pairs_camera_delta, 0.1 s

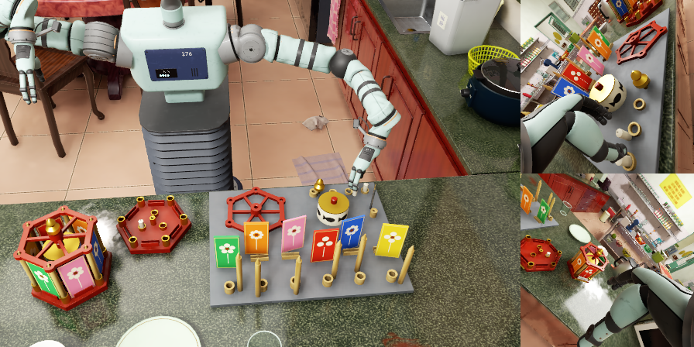R -581 -220 1237, 0 73 68, 8 68 -73, 81, tips 13 -10 103, 18 89 104, 3 90 105. L 286 22 1400, 0 73 68, 53 -58 62, 43, tips 13 -11 104, 18 -67 105, 4 -67 105. Base. Camera 1036, 0 -73 -68

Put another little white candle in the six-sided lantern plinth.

R: position x=+0 y=+0 z=+0 | L: position x=-1 y=+1 z=-1 grip=-1 thumb thumb_x=+0 thumb_y=+0 thumb_z=+0 index index_x=+0 index_y=+0 index_z=+0 middle middle_x=+0 middle_y=+0 middle_z=+0
